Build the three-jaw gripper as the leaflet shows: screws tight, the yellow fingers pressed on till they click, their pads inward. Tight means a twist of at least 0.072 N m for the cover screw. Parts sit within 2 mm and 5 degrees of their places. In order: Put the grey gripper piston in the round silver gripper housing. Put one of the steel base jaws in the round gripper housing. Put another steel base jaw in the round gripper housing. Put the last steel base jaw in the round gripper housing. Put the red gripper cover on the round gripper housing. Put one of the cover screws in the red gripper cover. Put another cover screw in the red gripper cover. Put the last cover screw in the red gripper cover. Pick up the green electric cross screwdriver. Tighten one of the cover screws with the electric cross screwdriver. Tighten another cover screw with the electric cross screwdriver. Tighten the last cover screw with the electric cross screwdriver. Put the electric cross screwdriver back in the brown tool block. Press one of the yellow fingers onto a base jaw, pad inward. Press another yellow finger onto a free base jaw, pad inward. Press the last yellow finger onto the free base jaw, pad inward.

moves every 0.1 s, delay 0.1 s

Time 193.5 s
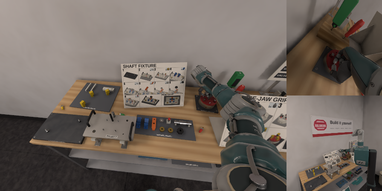C547 R605652387500600503597501478000t517536606i519555608m507545563r490543556l478542551e585586308 E480547

hold
R499500499
R499500499
hold
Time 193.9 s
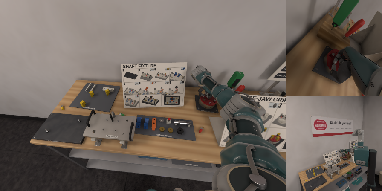C547 R605652387500600503597501478000t517536606i519555608m507545563r490543556l478542551e584586308 E480547

hold
R499499498t501504499i501495497
Rt500501499i500498499
Rt500499500i500501500
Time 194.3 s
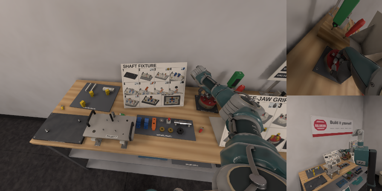C547 R605652387500600503597501478000t517536606i519555608m507545563r490543556l478542551e584586308 E480547

Rt500498500i500502500
Rt500497500i500503500
Rt500496500i499506500m500499502r500499502l500499501
Rt500498500m500499506r500498504l500498504
